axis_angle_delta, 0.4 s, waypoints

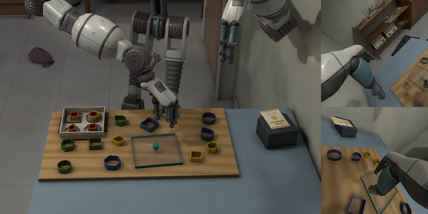R 622 216 884, -1 0 -100, 49 87 0, 30, tips 21 23 153, 22 93 155, 9 54 92. L 714 441 1279, 0 0 -100, -100 0 0, 119, tips 21 13 152, 30 -130 154, 6 -130 154. Base. Camera 2160 613 2077, -79 -21 -58, -27 96 1

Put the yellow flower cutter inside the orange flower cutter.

right position: 1.9 16.3 0.1; rotation: -0.08 -0.23 -0.97 1.8; gripper: 2.9; thumb: 0.0 0.0 0.0; index: 0.0 0.0 0.0; middle: 0.0 0.0 0.0
left position: 0.0 0.0 0.0; rotation: -0.88 -0.45 -0.15 0.1
base: 0.0 0.0 0.0
